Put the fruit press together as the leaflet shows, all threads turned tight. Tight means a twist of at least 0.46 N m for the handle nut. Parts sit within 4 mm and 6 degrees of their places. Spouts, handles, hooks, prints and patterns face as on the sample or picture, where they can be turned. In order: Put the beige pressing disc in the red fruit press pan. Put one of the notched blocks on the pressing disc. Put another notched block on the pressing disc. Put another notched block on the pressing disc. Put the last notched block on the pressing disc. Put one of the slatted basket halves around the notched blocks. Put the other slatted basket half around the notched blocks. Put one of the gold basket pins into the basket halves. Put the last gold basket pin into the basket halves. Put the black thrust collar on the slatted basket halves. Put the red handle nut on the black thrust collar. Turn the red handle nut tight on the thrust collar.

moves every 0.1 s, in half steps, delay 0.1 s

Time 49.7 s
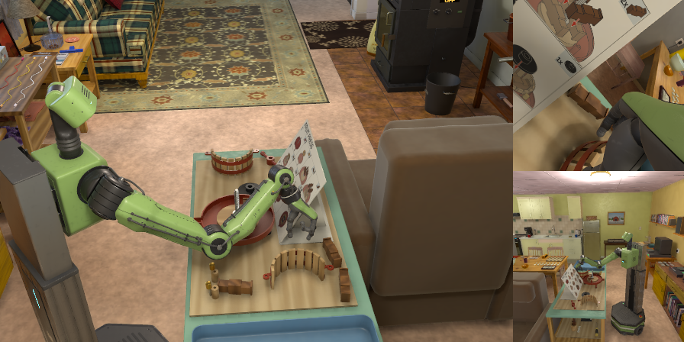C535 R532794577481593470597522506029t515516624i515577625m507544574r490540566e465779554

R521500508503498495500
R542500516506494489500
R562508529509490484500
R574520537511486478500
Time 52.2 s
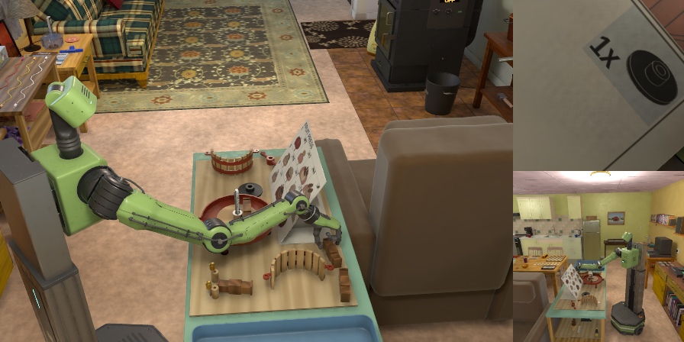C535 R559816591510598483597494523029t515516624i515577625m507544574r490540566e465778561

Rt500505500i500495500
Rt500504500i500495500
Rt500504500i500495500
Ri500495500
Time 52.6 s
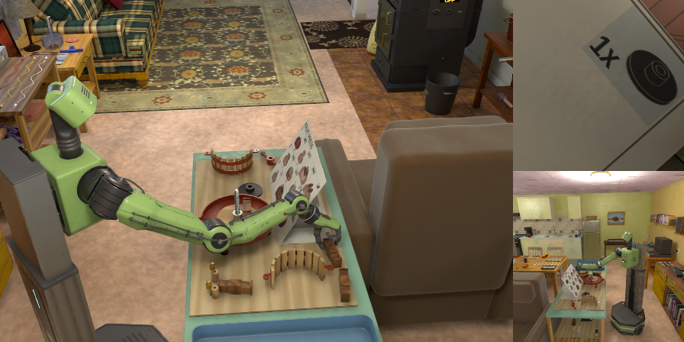C535 R559816591510598483597494523020t515522624i515570625m507544574r490540566e465778561

Rt500504500i500495500
Rt500504500i500495500
Rt500504500i500495500
Rt501507499i501492498
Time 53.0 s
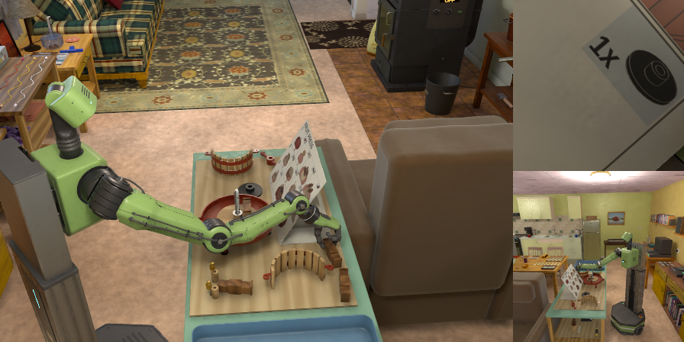C535 R559816591510598483597494523014t515525624i515566626m507544574r490540566e465778561

Rt502524492i504476490m500500498r500500498
Rt504539482i507463480m500500497r500500497
Rt505543478i508461477m500500497
Rt505544478i508460477m500500497r500500497
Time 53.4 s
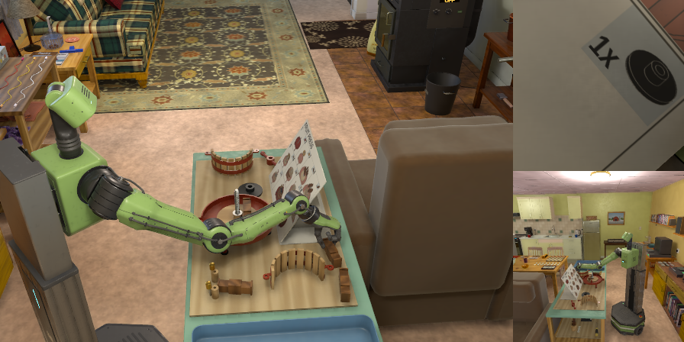C535 R559816591510598483597494523011t515527624i516563625m507544571r490541563e465778561

Rt505543479m500500497r500500497
Rt505541479m500500497
Ri509458476m500500497r500501497
hold
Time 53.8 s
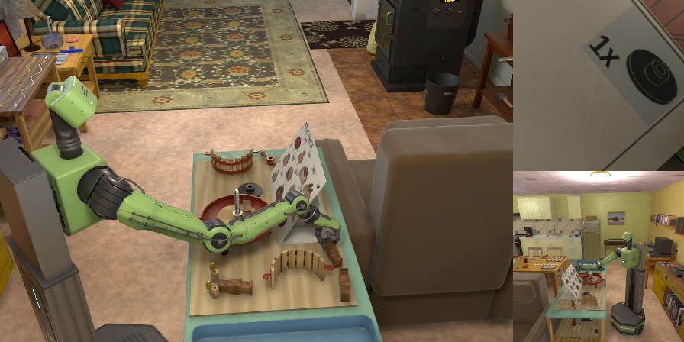C535 R559816591510598483597494523010t515529624i515564625m507544568r490541560e465778561

R500488500m500500497r500501497
R500474500
R503460496498500498500m500500497r500501498
R507452485499502494500
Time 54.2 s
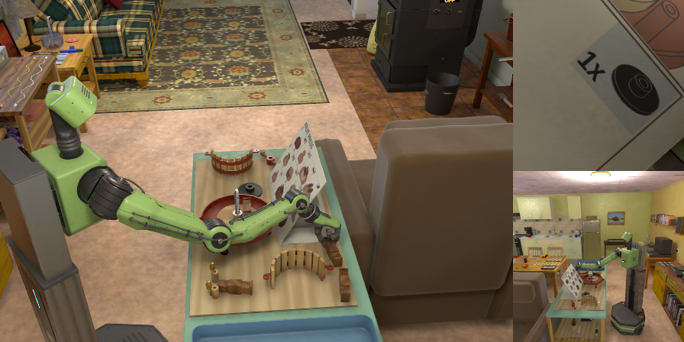C535 R559814591510598483597494523010t515529623i515565625m507544565r490542557e465777561

R523454458499504484500
R538460430497504475500
R546460415496504469500
R544454413495502464500
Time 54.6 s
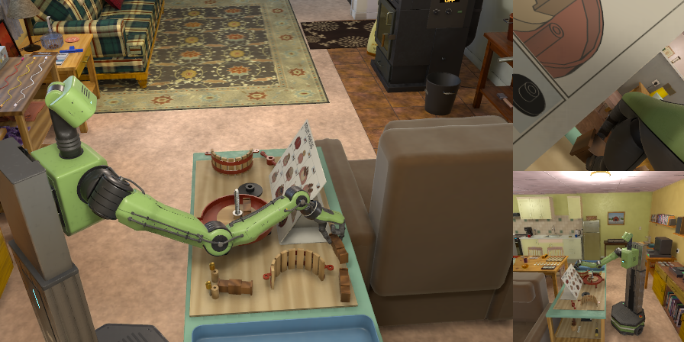C535 R565804580523596481596481521010t515529623i515565625m507544563r490543556e466777551

R540448414493500462500
R535442417493496462500
R527434426493494462500
R521430435491492464500
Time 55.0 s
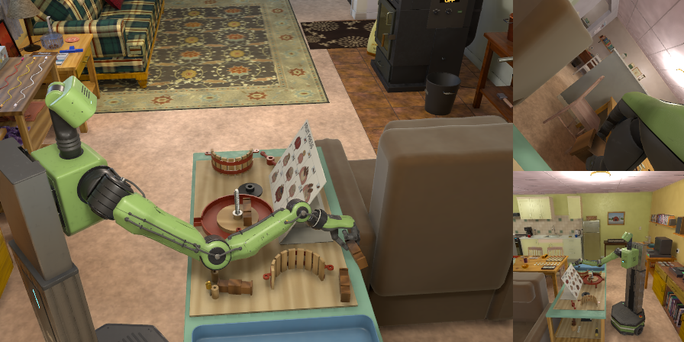C535 R574794565544587478589460523010t515529623i515565625m507544563r490543556e465778540

R515428444491488464500
R509426453489486465500
R503424464488484467500
R497424475488482469500
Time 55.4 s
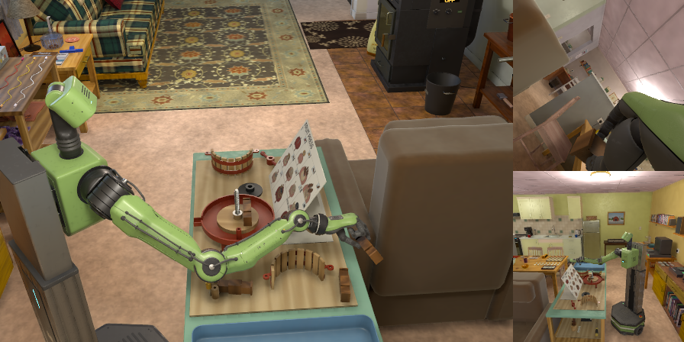C535 R578779553567571478574441532010t515529623i515565625m507544563r490543556e463775525

R491426486488478469500
R486428497487476471500
R480432506487474475500
R475438515486474477500
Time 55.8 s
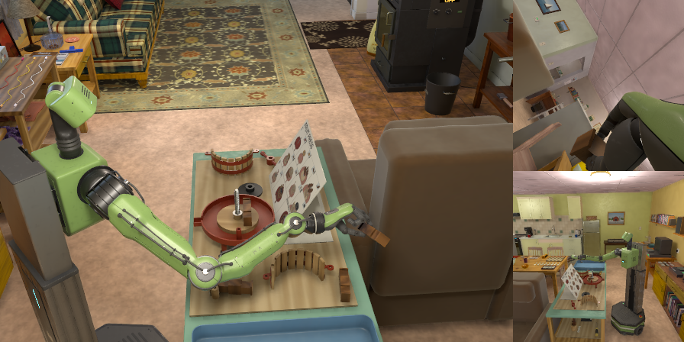C535 R577762550584553484553430548010t515529623i515565625m507544563r490543556e461770512

R471442523486472479500
R465448530485470481500
R460456535485468483500
R457462540485468485500
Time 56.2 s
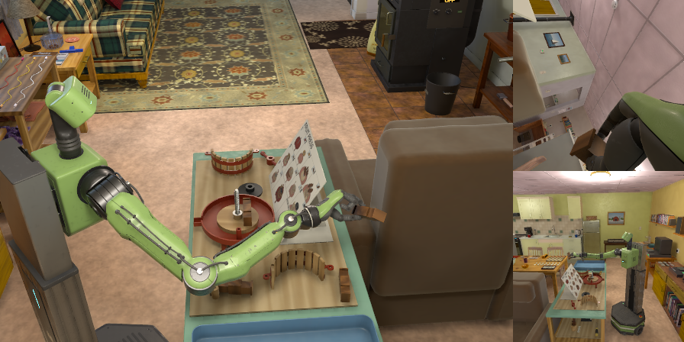C535 R572750554593538497531429564010t515529623i515565625m507544563r490543556e458762502

R452466545486466487500
R450472547486466489500
R445480548484466491500
R443486550483466493500
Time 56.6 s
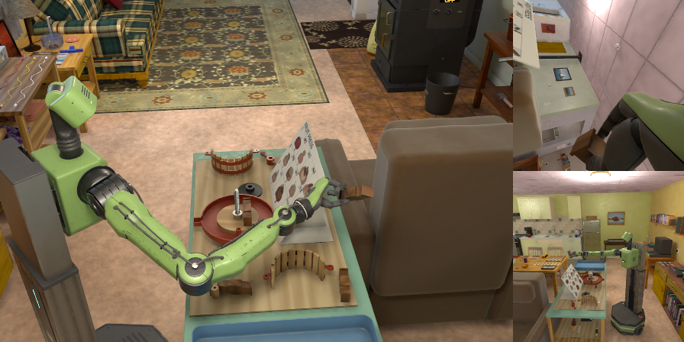C535 R561742566594528518504436577010t515529623i515565625m507544563r490543556e457751494

R441492551485464495500
R437498551484464497500
R435502550484464499500
R431506547484464501500
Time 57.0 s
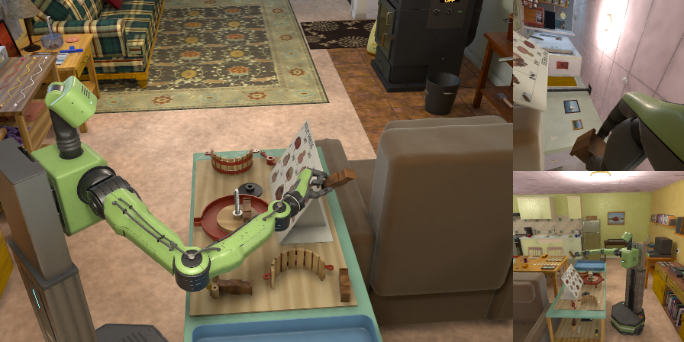C535 R548741577588528538482446582010t515529623i515565625m507544563r490543556e456741491

R430512545483466503500
R428516543483466503500
R427518538483466505500
R425520536482464507500
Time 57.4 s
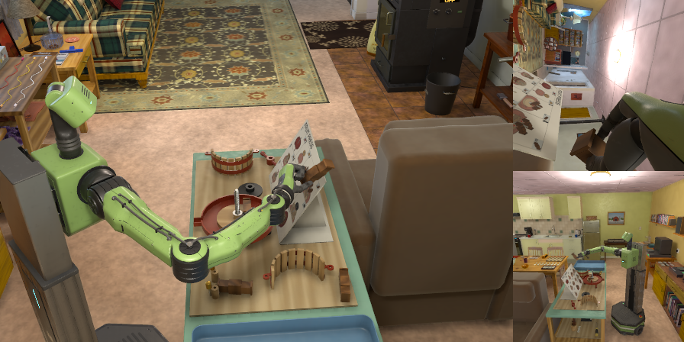C535 R535743586577534553465454581010t515529623i515565625m507544563r490543556e456734490

R424524532482466507500
R423526527482466509500
R422524523482466509500
R418528520482466511500
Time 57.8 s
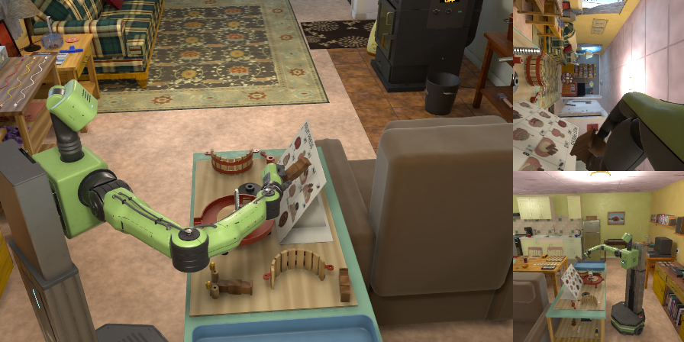C535 R518748594561545565447462576010t515529623i515565625m507544563r490543556e456726490

R420530515481468513500e506452511
R420530511481468513500
R419530506483468513500
R420530502483470515500
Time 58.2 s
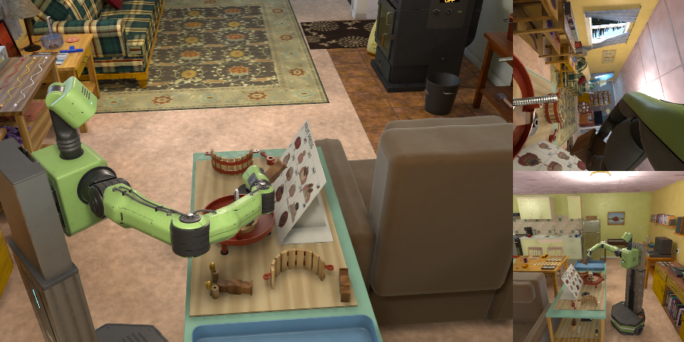C535 R501755597540558571433466566010t515529623i515565625m507544563r490543556e457716493

R421526498480470516500
R424524495480470516500
R432522493483474515500
R443518491485478511500
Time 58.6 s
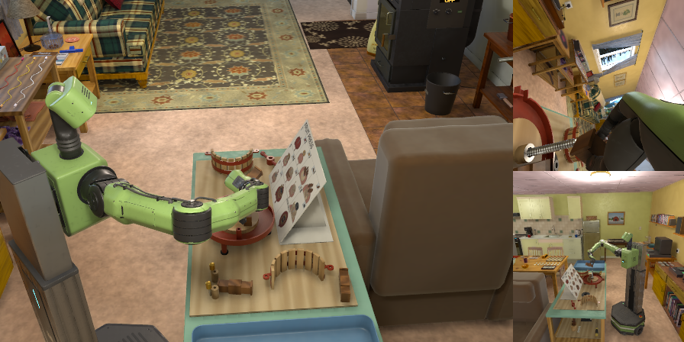C535 R482762597515572568423466553010t515529623i515565625m507544563r490543556e459708498

R449514490487480512500
R453512489487482512500
R471506494
R488502498498496502500
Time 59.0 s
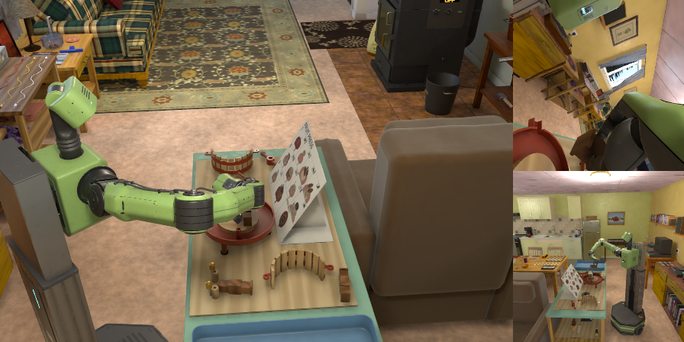C535 R472765595501578562419464546010t515529623i515565625m507544563r490543556e460705500

hold
R500500498500500500500
B500500501
B500500511
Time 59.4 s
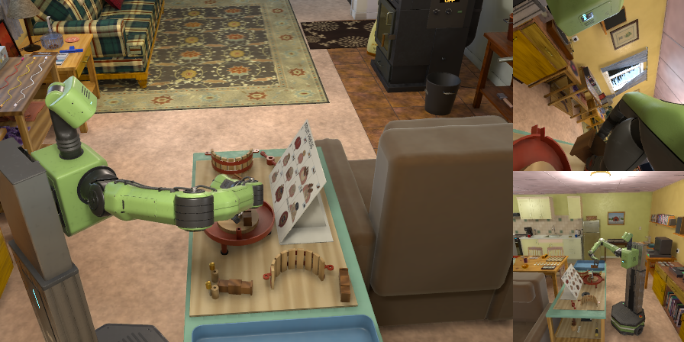C535 R470766594499579562418464545010t515529623i515565625m507544563r490543556e460705501

B500500529
R500498502 B500500547
R499500504 B500500555
B500500551
